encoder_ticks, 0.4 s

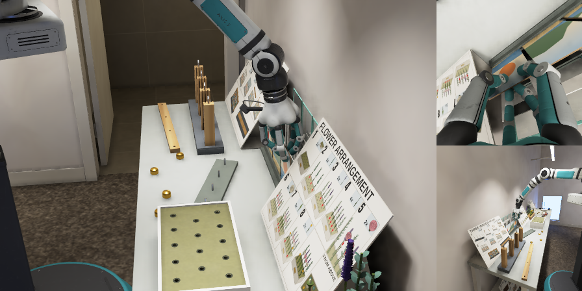R joints 38 72 64 7 32 -22, 628 -423 148, 20 -8 -98, 91 -35 21, 17, tips 0 -16 147, 35 -11 147, 10 13 147, -10 14 147, -35 -11 147. Torso joints 882. Base. Camera -77 -1439 784, 40 80 -45, 89 -45 -2
2480,2871,2774,2122,2416,1795,17,0,-16,147,35,-11,147,10,13,147,-10,14,147,-35,-11,147,882,0,0,2048

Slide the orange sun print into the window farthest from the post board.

2480,2871,2774,2122,2416,1796,0,0,-4,145,29,-9,147,2,2,143,-2,4,143,-29,-9,146,882,0,0,2048
